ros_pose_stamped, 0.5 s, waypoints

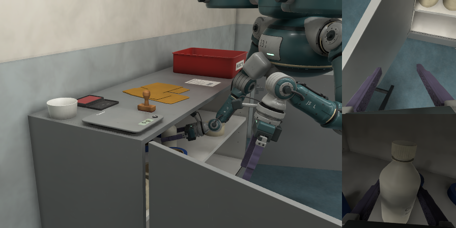R 377 -373 81, 87 -40 -28, -42 -91 0, 69. L 362 303 250, 29 -7 -96, -45 -89 -7, 80. Camera 788 1005 659, -29 -91 -31, -95 30 1
right_pose: {position: {x: 0.3768, y: -0.3732, z: 0.0806}, orientation: {x: 0.783, y: -0.171, z: 0.584, w: 0.129}}
right_gripper: {position: 0.0691}
left_pose: {position: {x: 0.3617, y: 0.3033, z: 0.2498}, orientation: {x: -0.960, y: 0.235, z: -0.150, w: 0.002}}
left_gripper: {position: 0.0800}

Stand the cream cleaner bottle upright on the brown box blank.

right_pose: {position: {x: 0.3770, y: -0.3731, z: 0.0806}, orientation: {x: 0.783, y: -0.171, z: 0.584, w: 0.129}}
right_gripper: {position: 0.0616}
left_pose: {position: {x: 0.3615, y: 0.3032, z: 0.2498}, orientation: {x: -0.960, y: 0.235, z: -0.149, w: 0.002}}
